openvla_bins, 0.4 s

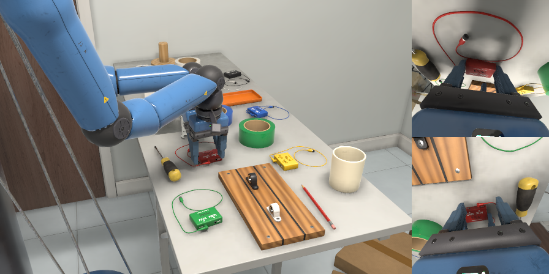R 6 50 1134, -1 86 52, -93 18 -33, 68. L 4 40 1195, 19 98 3, 92 -19 33, 64. Base. Camera 625, -1 -88 -48

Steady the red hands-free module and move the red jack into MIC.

127 129 131 128 128 128 185 127 127 130 128 128 128 148 128 128 128
